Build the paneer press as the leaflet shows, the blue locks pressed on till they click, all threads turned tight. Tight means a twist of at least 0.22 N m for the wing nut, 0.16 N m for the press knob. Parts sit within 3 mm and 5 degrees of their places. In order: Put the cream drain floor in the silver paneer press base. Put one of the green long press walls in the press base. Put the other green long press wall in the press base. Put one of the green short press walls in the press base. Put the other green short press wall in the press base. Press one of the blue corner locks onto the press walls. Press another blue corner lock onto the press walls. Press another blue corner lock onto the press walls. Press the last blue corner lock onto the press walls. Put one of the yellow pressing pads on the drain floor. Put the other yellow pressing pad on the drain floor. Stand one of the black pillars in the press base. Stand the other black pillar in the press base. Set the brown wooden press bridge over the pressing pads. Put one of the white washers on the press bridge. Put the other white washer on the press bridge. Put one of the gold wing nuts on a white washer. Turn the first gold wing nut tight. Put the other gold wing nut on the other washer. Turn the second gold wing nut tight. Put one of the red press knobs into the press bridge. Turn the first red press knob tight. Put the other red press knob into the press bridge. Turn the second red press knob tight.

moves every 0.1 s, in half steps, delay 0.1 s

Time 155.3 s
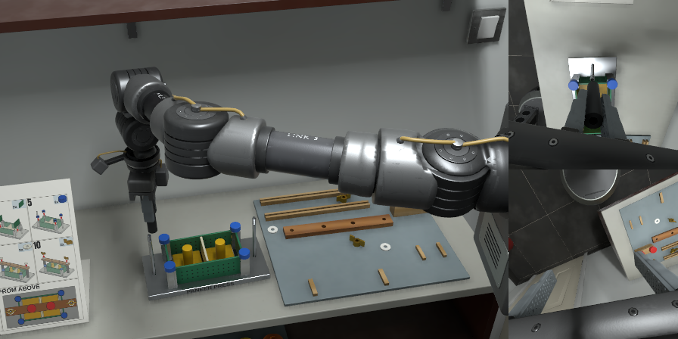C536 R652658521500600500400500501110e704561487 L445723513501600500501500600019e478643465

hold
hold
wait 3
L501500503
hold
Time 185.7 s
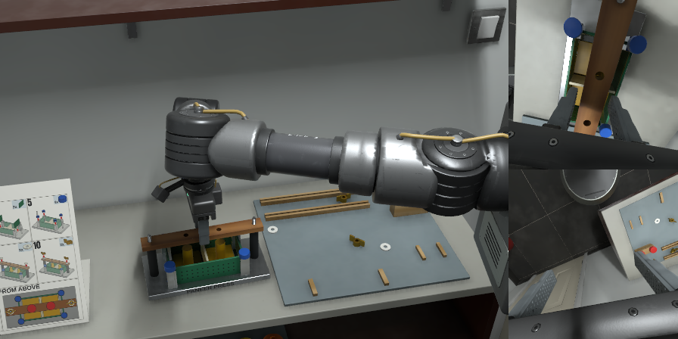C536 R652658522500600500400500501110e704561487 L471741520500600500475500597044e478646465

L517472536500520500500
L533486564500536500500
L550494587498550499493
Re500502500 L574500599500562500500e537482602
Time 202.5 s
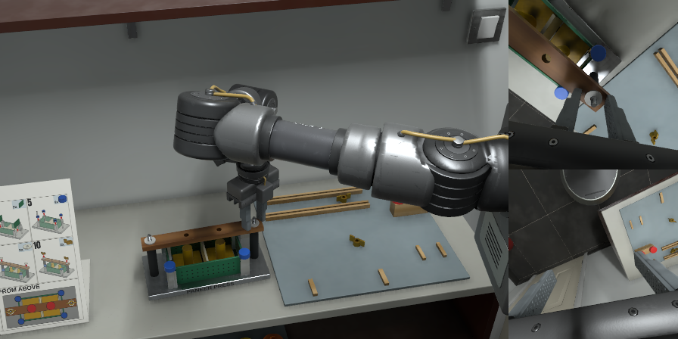C536 R652658521500600500400500501110e705561488 L499740526500600500572500570033e481643475

L500482500
L501470503
L502460501
L510466501500498500500
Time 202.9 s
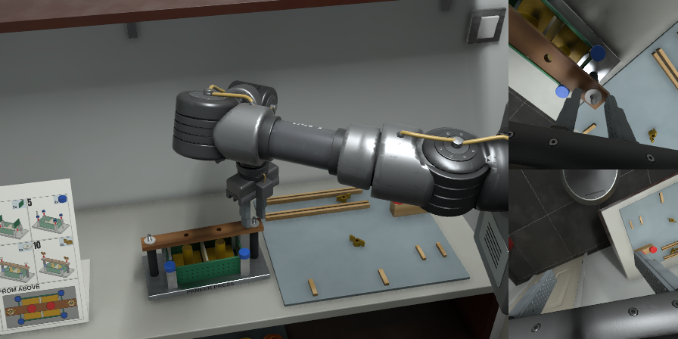C536 R652658522500600500400500501110e705561488 L499737527500600500572500570034e481643474

L524474504500496500500
L550486509500492500500
L579496517500488500500e518486546
L603516521498482499500e528490571
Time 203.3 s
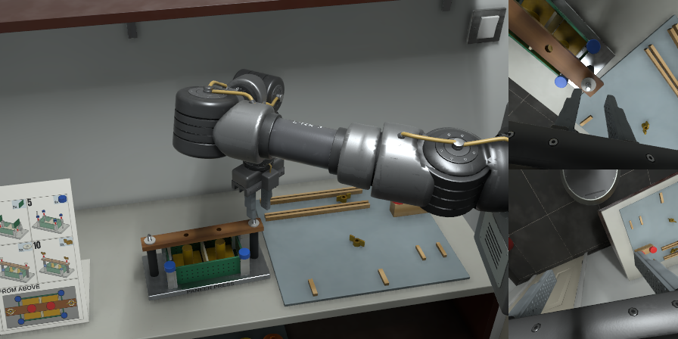C536 R652658521500600500400500501110e705561488 L503732527500600501570500571034e481641475

L617536523498480499500e541502590
L625556524498478499500e551514602
L627566525500478500500e564526609
L625568524500478500500e573534608
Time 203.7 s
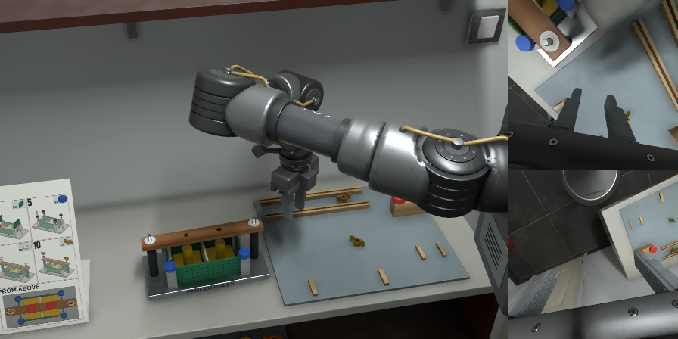C536 R652658521500600500400500501110e705561487 L524737532500600500561500580034e489641491

L627566525501478498500e581542602
L615562523501480498500e581542589
L599554519503482499500e574540572
L573544515502488501500e555538549
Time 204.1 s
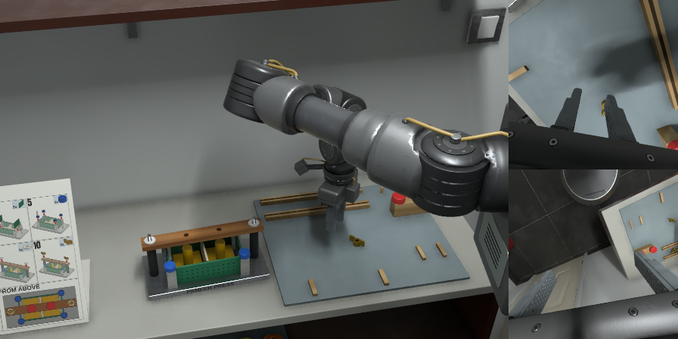C536 R652658522500600500400500501110e705561487 L548750536500600499549501587034e503648511

L548534508500492500500e538532530
L526522505501496498500e524518517
L510512501e509510505
Le502502501
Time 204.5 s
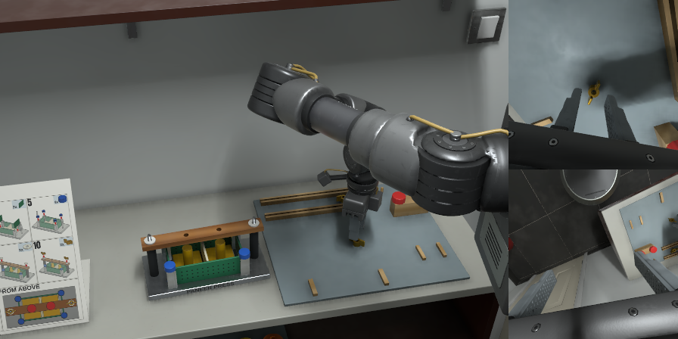C536 R652658522500600500400500501110e705561487 L558758538500600500543500590034e512654518

L498500499500500500500
hold
L500500500
L501512498500498500500
